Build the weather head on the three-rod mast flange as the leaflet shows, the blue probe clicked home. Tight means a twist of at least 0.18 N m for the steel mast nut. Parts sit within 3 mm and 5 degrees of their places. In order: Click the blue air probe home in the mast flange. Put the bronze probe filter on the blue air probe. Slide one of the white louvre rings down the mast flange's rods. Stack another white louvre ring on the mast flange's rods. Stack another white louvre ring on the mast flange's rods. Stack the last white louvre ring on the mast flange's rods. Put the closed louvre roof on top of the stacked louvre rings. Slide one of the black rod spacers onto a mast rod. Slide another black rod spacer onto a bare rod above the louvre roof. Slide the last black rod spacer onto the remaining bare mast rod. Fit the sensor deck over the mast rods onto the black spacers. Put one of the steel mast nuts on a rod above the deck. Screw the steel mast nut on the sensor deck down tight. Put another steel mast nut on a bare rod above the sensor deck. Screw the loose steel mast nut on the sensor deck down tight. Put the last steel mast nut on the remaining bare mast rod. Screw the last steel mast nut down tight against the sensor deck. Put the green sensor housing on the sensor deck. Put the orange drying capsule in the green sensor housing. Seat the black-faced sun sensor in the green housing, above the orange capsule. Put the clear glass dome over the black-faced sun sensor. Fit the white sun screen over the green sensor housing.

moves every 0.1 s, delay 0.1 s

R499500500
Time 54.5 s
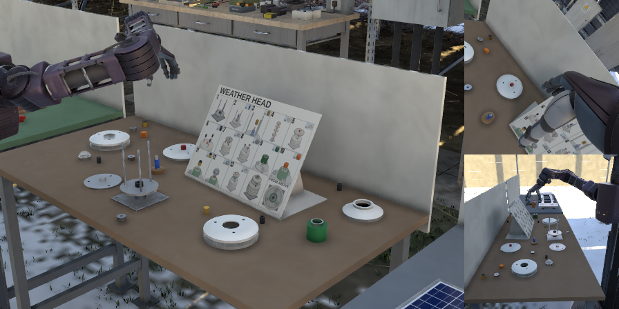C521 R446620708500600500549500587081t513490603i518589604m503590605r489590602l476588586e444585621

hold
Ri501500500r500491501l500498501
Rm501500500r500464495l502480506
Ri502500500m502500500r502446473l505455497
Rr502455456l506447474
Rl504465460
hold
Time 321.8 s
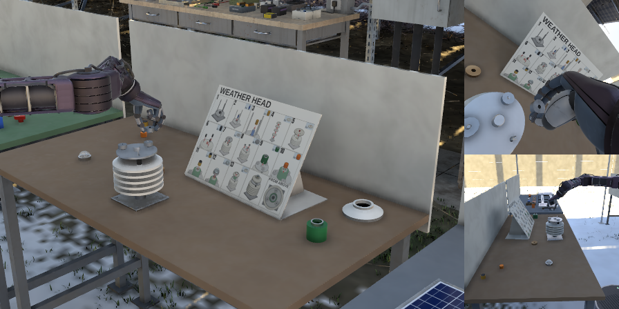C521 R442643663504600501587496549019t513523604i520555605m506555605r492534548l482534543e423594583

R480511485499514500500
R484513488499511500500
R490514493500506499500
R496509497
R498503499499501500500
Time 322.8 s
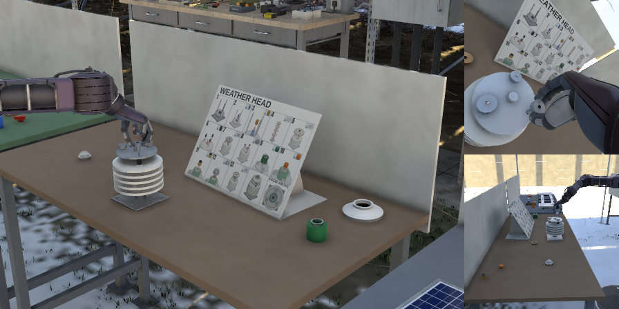C521 R436651658504600499595496532019t513523604i520555605m506555605r492534548l482534543e423595584

R499507500
R498504500
hold
hold
hold
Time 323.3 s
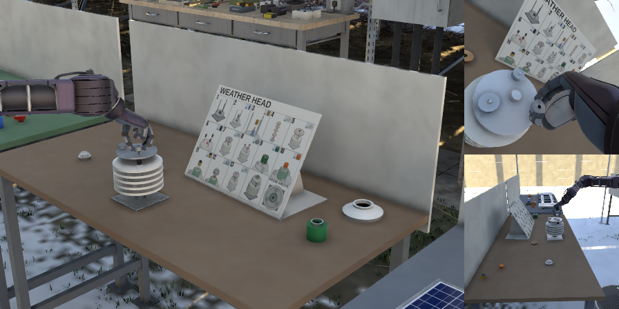C521 R436654658504600499595496532019t513523604i520554605m506554605r492534548l482534543e423596585

R499503500
R499507500e500499501
R499506500
R499501500500500500500
hold
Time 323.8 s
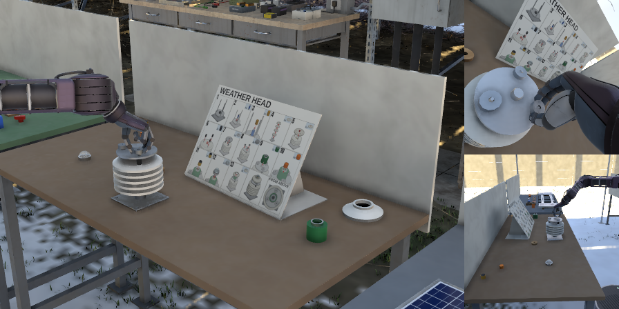C521 R436656658504600499595496532019t513522604i520554605m506554605r492534548l482534543e423596585

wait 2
Rt500509498i500497499m500496498r500501500
Rt500503500i500499500m500499500
Rt500499500i500501500m500501500r500499500
Rt500497500i500503500m500503500r500499500e500496501
Rt500496500i500505500m500505500
hold
Rm500504500r500500501l500500501
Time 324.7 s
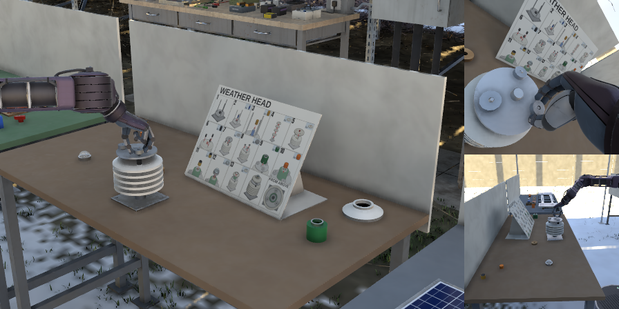C521 R436656658504600499595496532027t513519604i520558605m506558605r492534548l482534543e423595585

Ri500502500r500500502l500500502
Rr500500504l500499502
Rl500499505
hold
Rr500500502
hold
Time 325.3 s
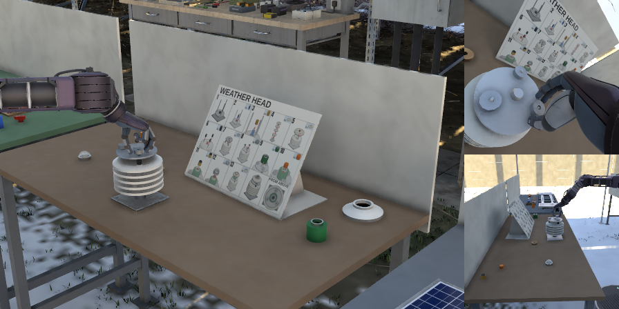C521 R436656658504600499595497532031t513517605i520560605m506561605r492534552l482533548e423595585

R498500501r500500502
R496500510500500502500l501500501e499497510
R492499518501500504500r500500502
R485499513501500503500
R482499498
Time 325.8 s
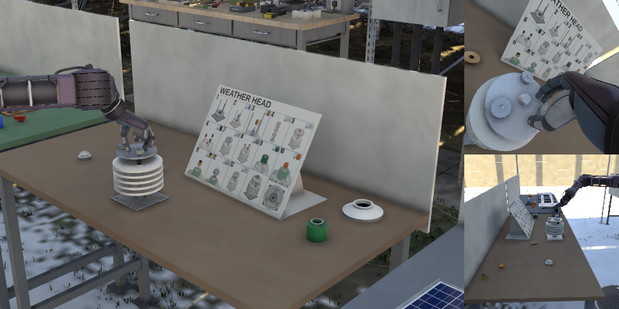C521 R434656662500600500595500532031t513517605i520560605m506561605r492533555l482533550e422594589

R493499475
R509499460
R525501470
R529501494m498490498
R514499525i498497500m499498500
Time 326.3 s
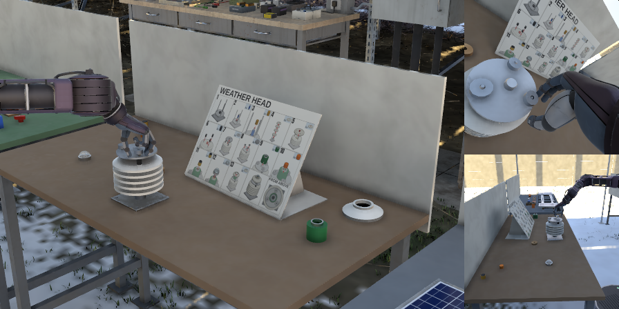C521 R437656652500600500595500532032t513517605i521562605m506562605r492533555l482533550e424595579

R493500541
R474500528t502501500
R468499504t510509500
R483500473500500500500t503504500i501500500
R506499457
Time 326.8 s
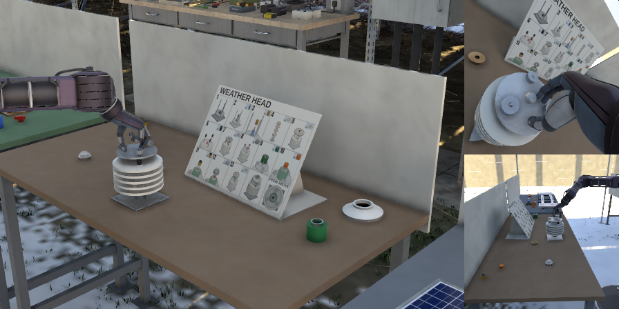C521 R430656662500600500595500532032t513517604i519562606m505562606r492533555l482533550e422596589

R524501469t499500500
R529500495m499491498
R514499526i499496499m500498499
R493500541i499499500
R474500528m500501500
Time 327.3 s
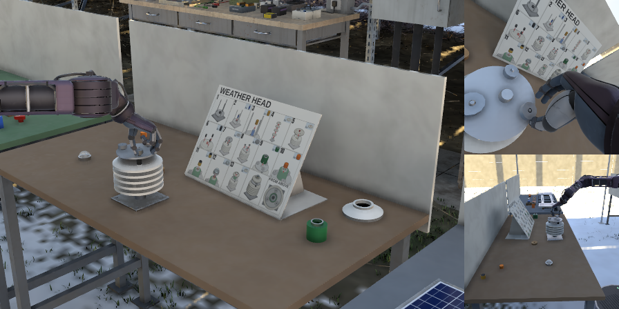C521 R440656658499600499595501532034t505514604i520561605m505560605r492533555l482533550e423596583

R467499505t511508500
R483500474t504504500
R506499458t501501500
R524500469m498494499
R529500495i498493499m499491499
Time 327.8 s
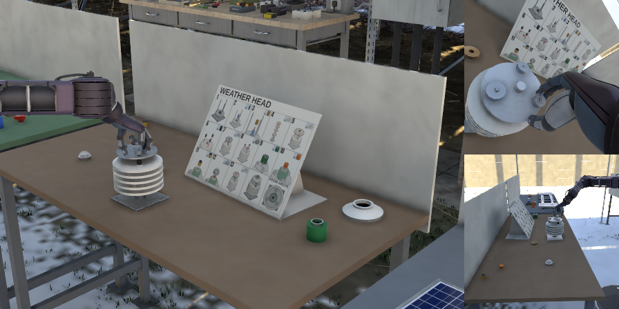C521 R434656654500600500595500532035t513518604i521567606m506565606r492533555l482533550e424597581

R514499526m500498500
R493500541
R473500528m500501500
R467499505t511508501
R483500474t504504500
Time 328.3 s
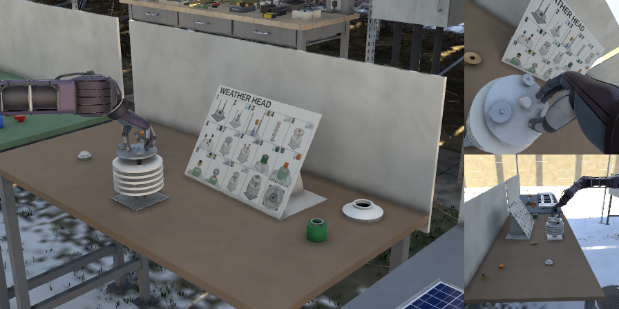C521 R433656663500600499595500532032t511516604i520561605m505561605r492533555l482533550e422598589

R506499457t501501500
R524501469t499500500
R529501494m498490498
R514499526m500498500
R493500542
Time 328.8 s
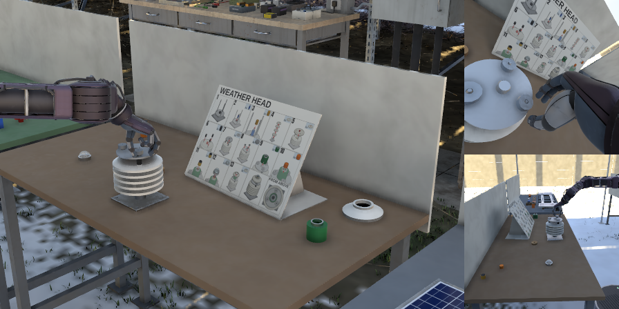C521 R440656654500600500595500532031t513518605i520561605m505560605r492533555l482533550e424598579

R474499528
R467499505t511508500
R483500473t504504500
R506499457t501501500
R524501469
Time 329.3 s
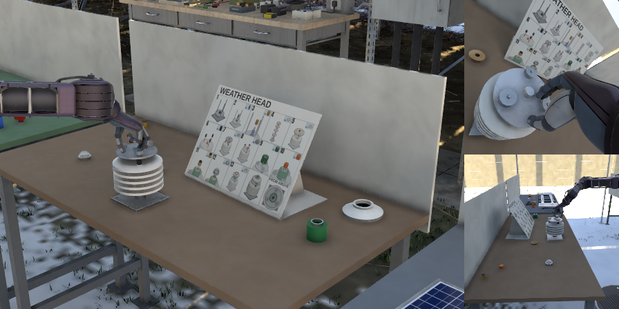C521 R430656660500600500594500533034t513517604i520562605m508567607r492533555l482533550e423599585

R529501495m498491498
R515499526m499498499
R493500542
R473499528m500501500
R467498505t511508500
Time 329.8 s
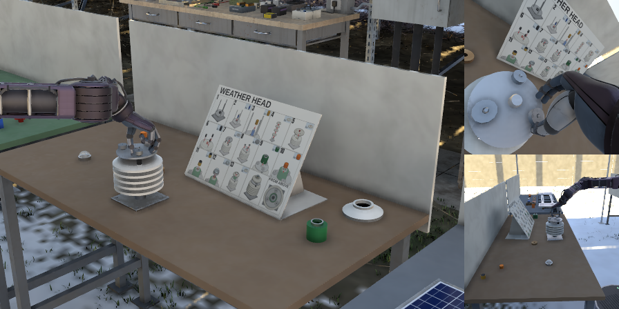C521 R439657660499600499595501532038t503510604i520561605m505560605r492533555l482533550e423600586

R483500474t503504500
R506499458
R524501469m498494499
R529501494m499490498
R514499526m500498500
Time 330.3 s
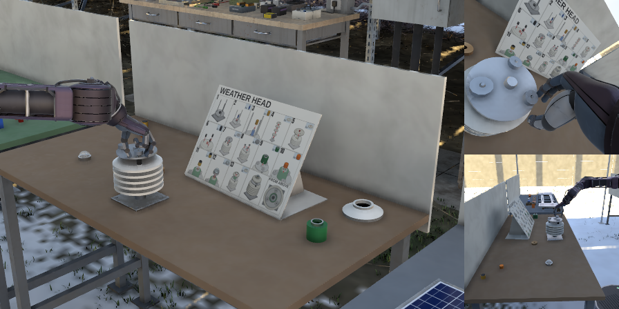C521 R438657652500600500595500532032t513518605i520562605m505562605r492533555l482533550e424599578

R493500542
R474499528
R467499505t511508500
R483500474t503503500
R505499457
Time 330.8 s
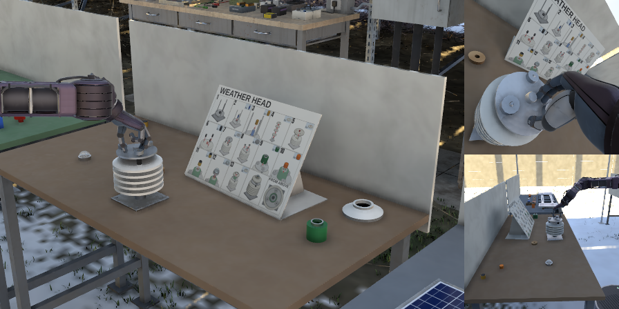C521 R431657661500600500595500532032t513518605i520562605m506562606r492533555l482533550e422600588

R524500469
R529500494m498490498
R515499526m500498500
R495500540
R486500520m500501500
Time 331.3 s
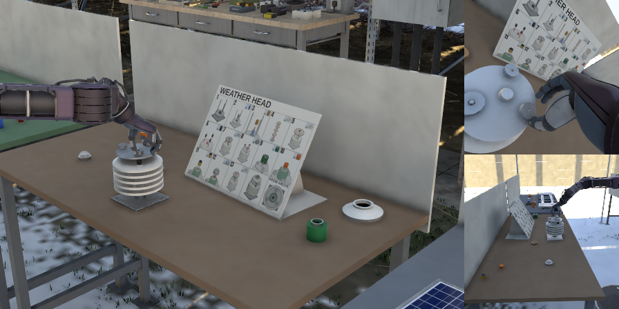C521 R440657658499600499595501532034t505514604i520561605m505560605r492533555l482533550e423600582

R488499494t511509500
R494500485t504505499
Rt501501500e502475500
R498499498t499500500
hold
